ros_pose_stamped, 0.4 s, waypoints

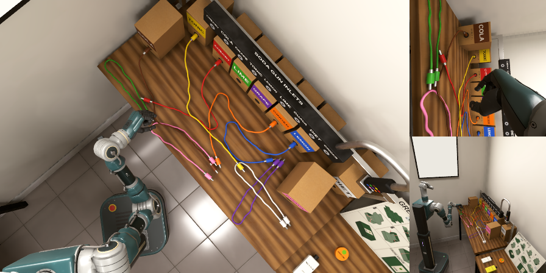R 507 -319 132, -4 -72 -69, 94 -26 22, 16, tips 15 25 125, 15 68 125, 7 44 74, -10 41 66, -21 39 59. Base. Camera 315 -487 1338, 8 -2 -100, -16 -99 1
pose: {position: {x: 0.5070, y: -0.3191, z: 0.1315}, orientation: {x: 0.756, y: 0.523, z: -0.243, w: 0.311}}
gripper: {position: 0.0161}
thumb: {thumb_x: 0.0150, thumb_y: 0.0249, thumb_z: 0.1249}
index: {index_x: 0.0152, index_y: 0.0685, index_z: 0.1254}
middle: {middle_x: 0.0067, middle_y: 0.0436, middle_z: 0.0740}
ring: {ring_x: -0.0102, ring_y: 0.0408, ring_z: 0.0657}
little: {little_x: -0.0210, little_y: 0.0394, little_z: 0.0593}
base: {forward: 0.0000, left: 0.0000, turn_left: 0.000}

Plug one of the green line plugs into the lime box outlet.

pose: {position: {x: 0.5401, y: -0.2895, z: 0.1057}, orientation: {x: 0.849, y: 0.360, z: -0.330, w: 0.203}}
gripper: {position: 0.0160}
thumb: {thumb_x: 0.0149, thumb_y: 0.0249, thumb_z: 0.1250}
index: {index_x: 0.0151, index_y: 0.0682, index_z: 0.1254}
middle: {middle_x: 0.0066, middle_y: 0.0436, middle_z: 0.0741}
ring: {ring_x: -0.0102, ring_y: 0.0408, ring_z: 0.0652}
little: {little_x: -0.0215, little_y: 0.0395, little_z: 0.0588}
